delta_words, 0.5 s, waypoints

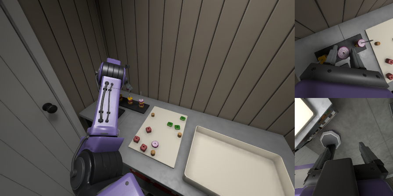R 497 264 -230, 0 100 0, 58 0 -82, 94. L -141 443 748, 40 88 25, 52 0 -85, 41. Base. Head 55 36. Camera 620, 0 59 81, 100 0 0

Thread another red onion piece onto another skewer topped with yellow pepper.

R right 0 L left 1 down 82 near 1 close 2 B500500500 E500500
